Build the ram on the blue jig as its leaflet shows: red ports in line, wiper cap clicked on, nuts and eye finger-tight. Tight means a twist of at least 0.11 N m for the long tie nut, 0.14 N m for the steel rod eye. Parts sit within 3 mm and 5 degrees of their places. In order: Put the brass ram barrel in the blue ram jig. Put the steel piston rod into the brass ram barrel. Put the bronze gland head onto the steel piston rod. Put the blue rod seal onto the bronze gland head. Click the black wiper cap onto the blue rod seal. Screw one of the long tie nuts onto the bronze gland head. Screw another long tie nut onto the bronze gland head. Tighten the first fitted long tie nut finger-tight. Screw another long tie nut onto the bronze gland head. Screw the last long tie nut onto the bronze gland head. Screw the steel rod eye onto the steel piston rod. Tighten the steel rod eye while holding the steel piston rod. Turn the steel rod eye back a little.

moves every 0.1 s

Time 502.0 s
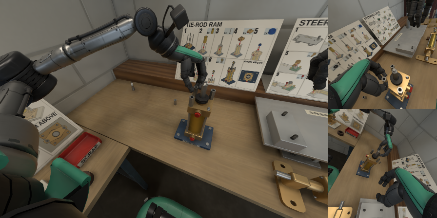C544 R580532291500600500428500569026t514526624i524567625m506567625r490540566l479539559e623523207 L524551324520594472419500441015t516468624i523438625m504438625r490459559l479460554e413526309 E524536

L499499496499448499500t500501500
L499500496499447500500m501500500r500500502l500500502e508484503
L500500497500448500500t499497500i500503500m502502500r500501506l500501505e524480510
L500499498500456500500i500506500m501505500
L500499498500467501500t499497500i500506499r500500504
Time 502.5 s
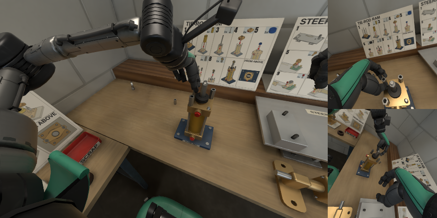C545 R580531291500600500428500569026t514526624i524567625m506567625r490540566l479539559e623523207 L523550324536593497490500401011t515467624i524442626m506440626r490460565l479461559e417518310 E524536

L500500499500481501500t500496500i500505499m500505500
L500500500500493501500t501495499i499504499m500503499
L499500501500512501500t502485495i498508497m500508496r500500498l500499498
L499501501500528502500t503475489i497512495m499512493r500500497l501500497e475510491
L499500502500542501500t503473488i497514494m499513493r500500497l501499497
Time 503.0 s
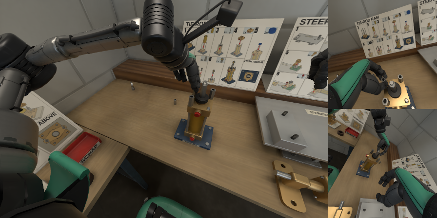C544 R580532291500600500428500569026t514526624i524567625m506567625r490540566l479539559e623523207 L524551324533594492476500403006t516463624i524444625m506441625r490460564l479461557e418519311 E524536

L499500503500550501500m499514493r500500497l501499498
L500500504500553500500t502475489r500500497l500500498
L501500504500553499500i497514494r500500497l500500498
L501500504500554499500r500500497l500500498
L502500504500556500500
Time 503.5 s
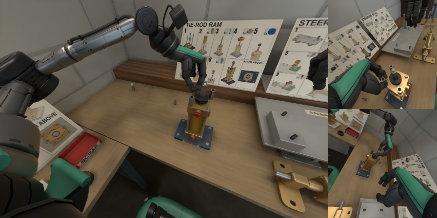C544 R580532291500600501428500569026t514526624i524567625m506567625r490540566l479539559e623523207 L524551324513594468408499461005t516463624i524445625m506441625r490460559l479460554e414527310 E524536

L503500504500559500500i497513495r500499497l500499498
L504500503500560499500
L504499502500556499500t501484494i498508497m500509496r500500499l500500499
L503499501500545500500t500497499i499501499m500502499r500501501l500501501
L503499501499530500500t500501500i499499500m500499500
